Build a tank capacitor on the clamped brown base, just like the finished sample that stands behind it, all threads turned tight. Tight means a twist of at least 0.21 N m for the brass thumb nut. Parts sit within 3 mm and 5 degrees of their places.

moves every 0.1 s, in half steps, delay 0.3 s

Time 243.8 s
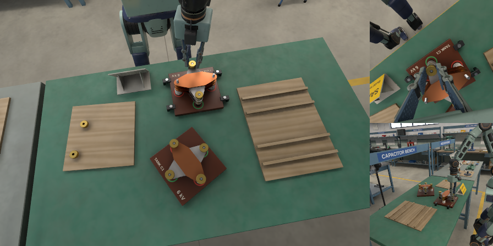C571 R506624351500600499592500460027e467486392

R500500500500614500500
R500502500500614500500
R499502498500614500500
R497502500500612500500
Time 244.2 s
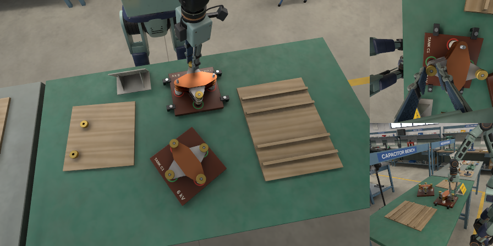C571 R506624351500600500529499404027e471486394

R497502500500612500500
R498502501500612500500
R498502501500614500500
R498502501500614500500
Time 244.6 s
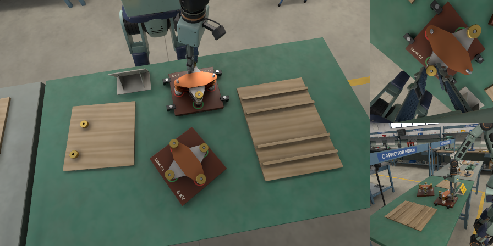C571 R506624350501600499456500410027e474485396

R498502501500614500500
R498502501500614500500
R498502501500612500500
R498502501500612500500
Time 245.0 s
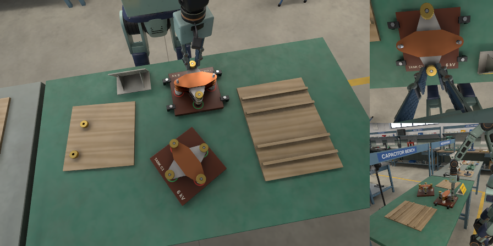C571 R506624350501600499403500476027e478485398

R498502501500612500500
R498502501500612500500
R498502501500612500500
R498502501499614498500
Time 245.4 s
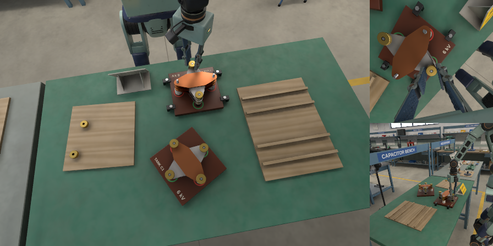C571 R506624350500600499425501566027e483485401

R498502501499614498500
R498502501500614500500
R500502500500616500500
R501502502500614500500
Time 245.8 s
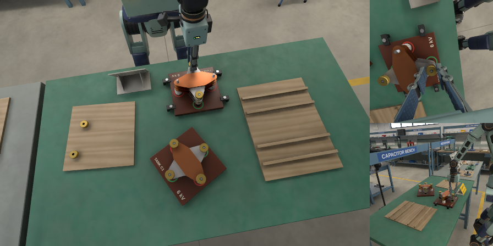C571 R505624351501600499490501599027e486486403

R502502499500614500500
R502502499500590500500
R502500499498546501500
R500500500
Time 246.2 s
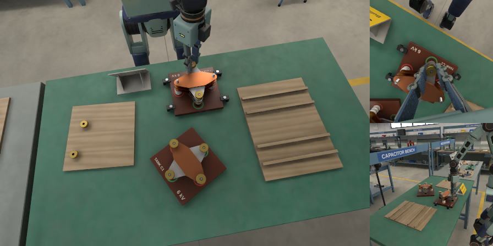C571 R505624351501600499569500573027e491486405

R500500500500502500500
hold
hold
R500500500500510500500
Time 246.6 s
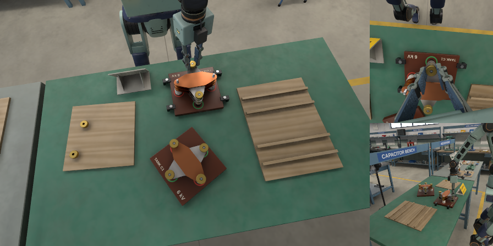C571 R506624351500600499587500549027e494487406

R500500500500520500500
R500500500500524500500e512502506
R500498500500522500500e519504508
R500498500500514500500
hold
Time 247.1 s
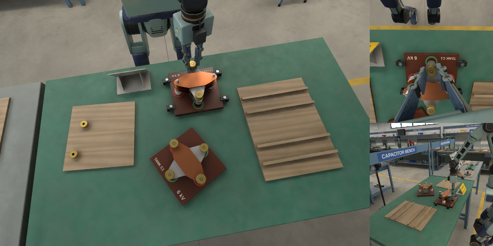C571 R506624351500600499592500539026e495487407

R500498500500504500500
hold
hold
hold
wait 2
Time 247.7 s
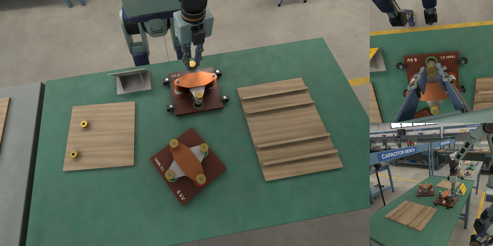C571 R506624351500600499594500534026e497488407

hold
R500498500500502500511
hold
hold
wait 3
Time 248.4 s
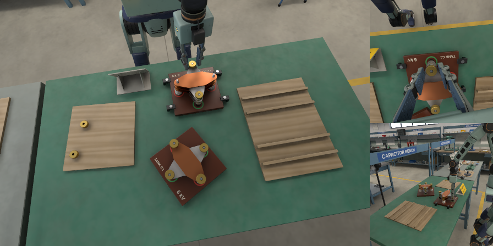C571 R506624351500600499594500533037e496487408

hold
hold
hold
R500502500
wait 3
R500484500500490500500e497496515
R496468498500476500500e488490524
R477452490500454500500e463482518
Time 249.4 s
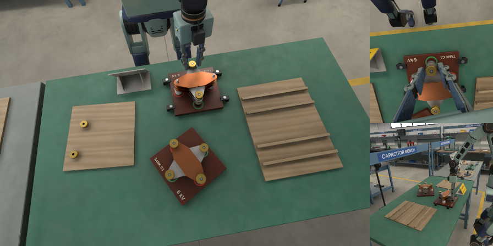C571 R506625351500600499594500533037e497488407

R455448477500434500503
R428466465502424499500
R412488457503422500500
R403498448501418502500
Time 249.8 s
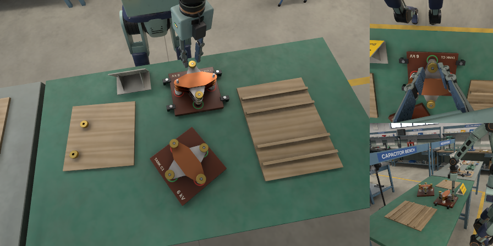C571 R504618350500600499586500550037e493485411

R400502451500416500500
R400502451500416500500
R400500451498418501500
R401500450498418501500
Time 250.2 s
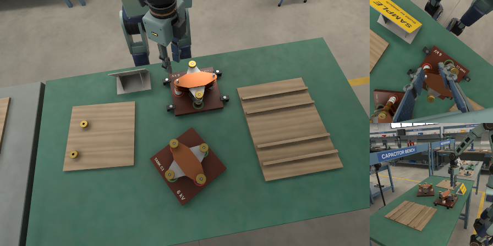C571 R483613339501600500536499593040e482484403

R400500451498416501500
R401500450498418501500
R402500451498418501500
R401502450498418501500
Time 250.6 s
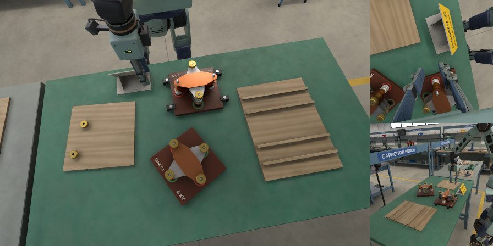C571 R461614328501600500474500597040e475487392

R402502451500418500500
R400500451500416500500
R402500451497418500500
R402508451497418500500
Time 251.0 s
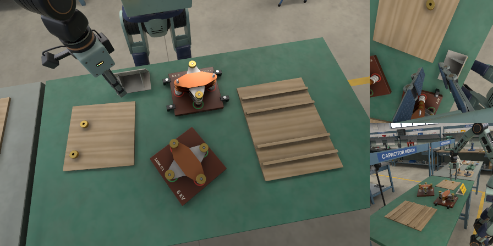C571 R442614319500600500428500569040e467491384

R402518451498418501500
R413542456498418501500
R429564463497420500500e440556458
R455576477497432500500
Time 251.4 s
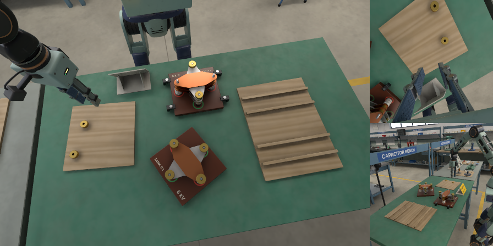C571 R417615306501600500400501506040e449500371

R479574489498450501500
R495556496497474502500
R500534500497492502500
R501514502
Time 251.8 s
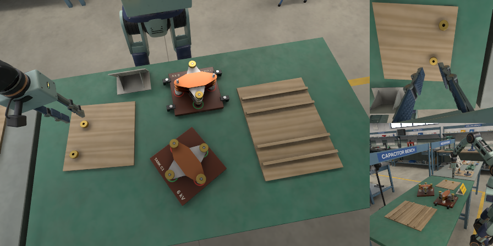C571 R404626300501600500410501457040e440510364

R502504499500500500500
R502500499
hold
R501502502
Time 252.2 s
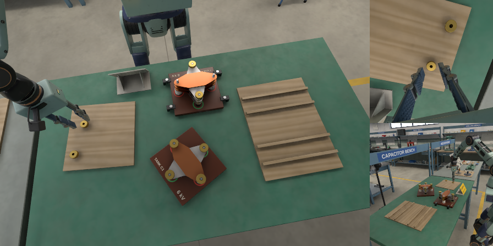C571 R403635299500600499416500446040e437514362

R500512500
R500524500
R500530500
R500526500
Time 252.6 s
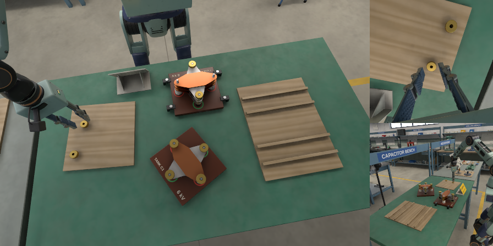C571 R403636299500600499415500447040e437514362

R500514500
R500504500
hold
hold
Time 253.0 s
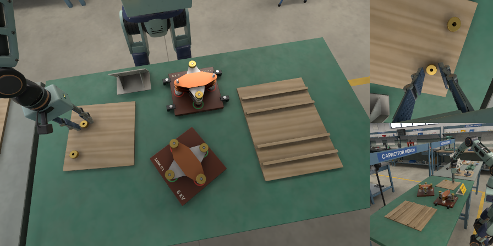C571 R403641299500600500415500447040e436517360

R500500500500500500460
hold
hold
hold
hold
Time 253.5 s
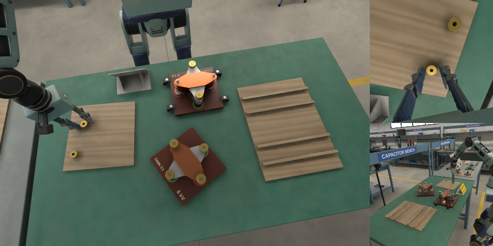C571 R403641299500600499415500447035e436517360

hold
R500492500
R500478500
R500452500500496500500
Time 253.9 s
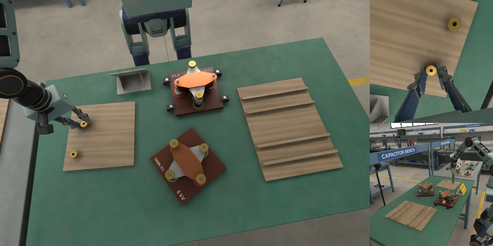C571 R403641299500600499415500447027e436517360

R503424500500488500500
R516406505500470500500
R539404511500442500500
R562422518502426499500
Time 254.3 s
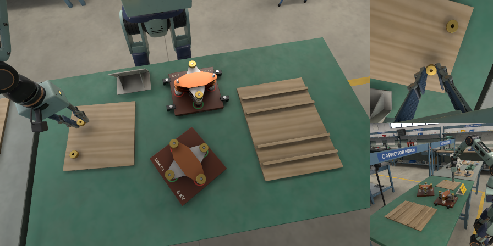C571 R403634299500600499417500444026e437514362

R583446527502420499500
R599470530502420499500
R603488532502420499500
R604498531502420499500
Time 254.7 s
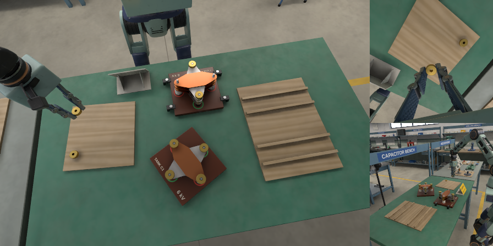C571 R413615303500600499449499414026e441502372

R604500531502420499500
R607498531500420500500
R606500533500422500500
R607500534502420499500
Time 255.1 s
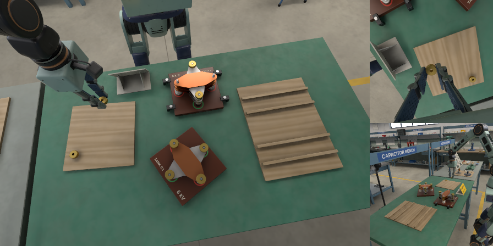C571 R436613310500600500509500400026e447494381

R603500532502422499500
R604498531502420499500
R604498531500420500500
R604500531499420498500
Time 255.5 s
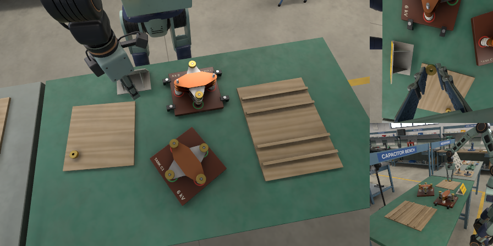C571 R463613318499600500570500429026e454489387

R604500534500422497500
R604500531502422499500
R606500533502420499500e527502492
R606500533500420497500
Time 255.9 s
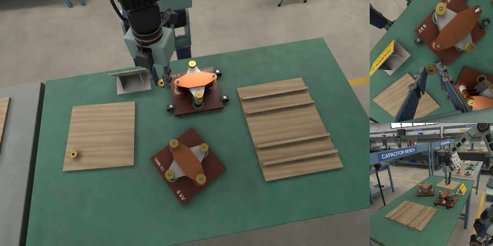C571 R483613324499600499597501475026e457488388

R604500531499420498500
R597500529500426500500e513516475
R586502527502436499500e498522461
R565506519500454497500e490524460
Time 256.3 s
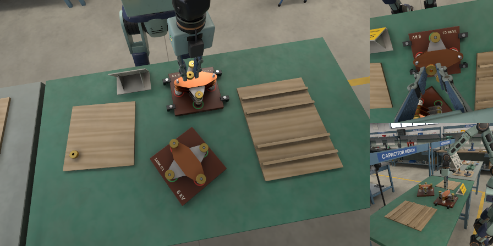C571 R506613331500600499593501536026e463489387

R537510512500478497500e493520470
R519510505e497512482
hold
hold
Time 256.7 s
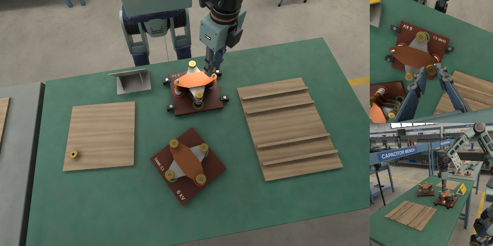C571 R523614337500600499571501571026e464493380

hold
hold
R501508502
R501516502
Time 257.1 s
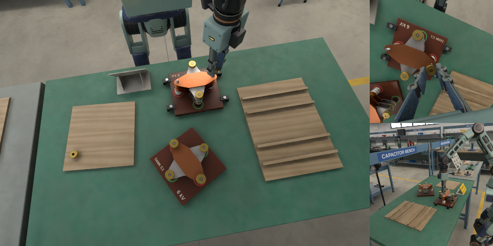C571 R524615337501600499570500571026e464494377

R500520500
R500518500
R500516500
R500514500
hold
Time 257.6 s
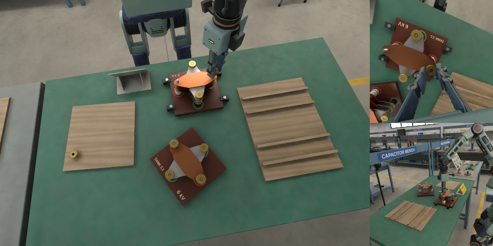C571 R524618337500600499570500571026e464496376

hold
hold
R498500501500548500500
R498500501500598500500
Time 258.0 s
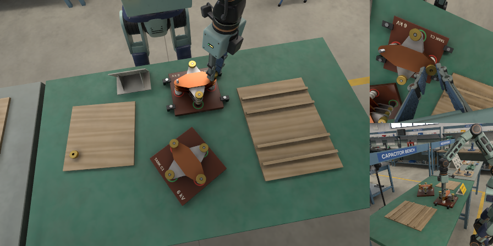C571 R524620337500600499570500571026e465497374

R498502501500618500500
R498502501500618500500
R498502501500616500500
R498502501500614500500
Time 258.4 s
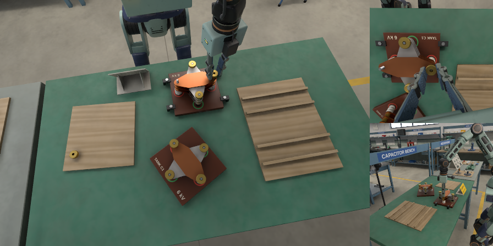C571 R524620337501600499598500521026e470494378

R498502501500616500500
R498502501500616500500
R498502501500618500500
R498502501499616498500
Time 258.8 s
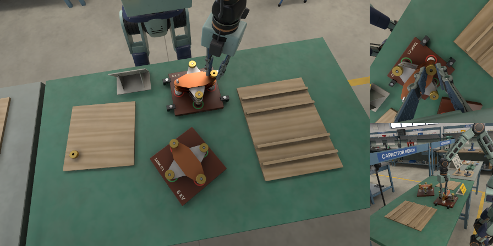C571 R524620337500600499585499447026e474493381

R498502501499618498500
R500502500500616500500
R500502500500616500500
R500502500500614500500
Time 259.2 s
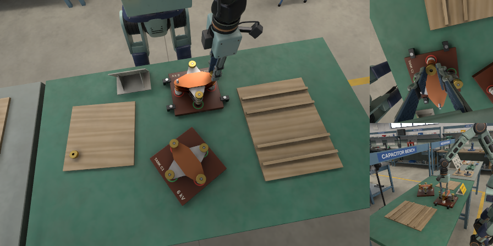C571 R524620337501600499500499400026e481491387

R500502500500616500500
R500502500500616500500
R500502500500616500500
R500502500499616498500
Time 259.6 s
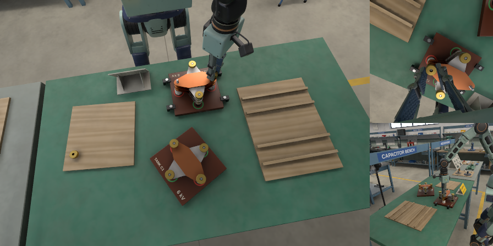C571 R524621338500600499423500436026e486491390

R500502500499618498500
R500502500500616500500
R499502498500616500500
R499502498499614498500
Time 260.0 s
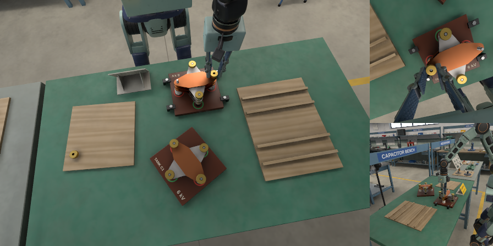C571 R524621338500600499400501509026e490491393

R499502498499616498500
R499502498499616498500
R499502498499616498500
R499502498499618498500
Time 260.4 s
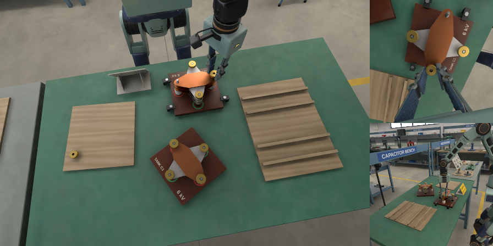C571 R525621338500600499453501589026e497492397

R499502498500618500500
R499502498498616501500
R499502498498616501500
R499502498500610500500e541518524
